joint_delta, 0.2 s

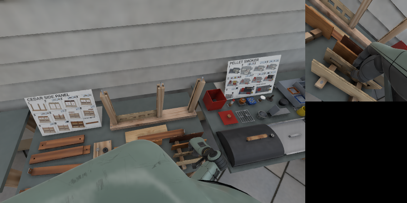R joints -16 -6 97 33 -74 -65, 418 215 771, 0 0 -100, 24 97 0, 4, tips 20 42 149, 28 65 151, 5 65 150, -17 63 146. Torso joints 725. Base. Head 63 54. Camera 64 65 1696, 27 53 -81, 89 -45 0

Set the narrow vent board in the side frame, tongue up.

R497499555491456534496t501513496i499494498m500499500r501497499 E500500
